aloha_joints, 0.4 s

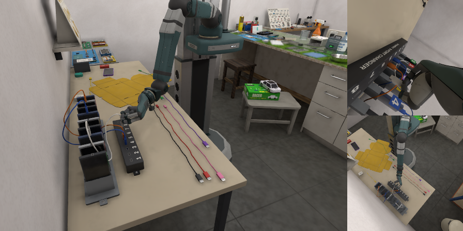R joints 55 71 87 -58 -82, 448 -616 110, -5 -98 -22, 100 -5 0, 0, tips 17 39 107, 19 52 109, 7 46 63. Torso joints 685. Base. Camera 1192 -693 556, -79 33 -51, 38 92 0
[0.965, 1.234, 1.523, -1.013, -1.438, 0.00, 0.017, 0.039, 0.107, 0.019, 0.052, 0.109, 0.007, 0.046, 0.063, 0.685, 0.000, 0.000, 0.000]

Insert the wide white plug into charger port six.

[0.965, 1.295, 1.456, -1.005, -1.434, 0.00, 0.021, 0.063, 0.089, 0.025, 0.030, 0.089, 0.007, 0.045, 0.062, 0.685, 0.000, 0.000, 0.000]
